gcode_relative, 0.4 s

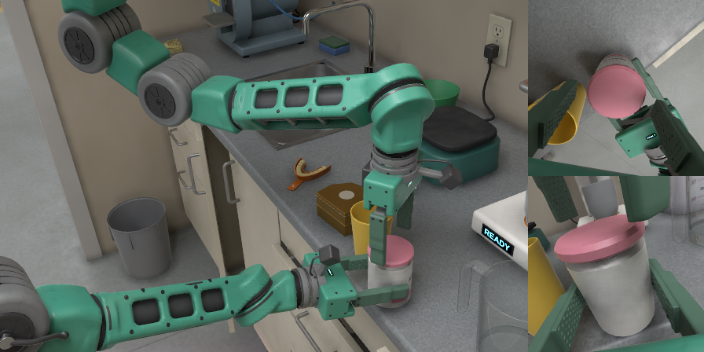R 454 30 43, 94 31 -14, 31 -95 0, 69. L 449 28 119, 0 0 -100, -50 -87 0, 89. Base. Camera 350 -695 709, -11 84 -54, 99 7 -9

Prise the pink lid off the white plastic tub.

T1 G91 G1 X0.0 Y0.0 Z0.0 A0.0 B0.0 C0.0 S63.0
T2 G91 G1 X-1.3 Y-1.0 Z-16.1
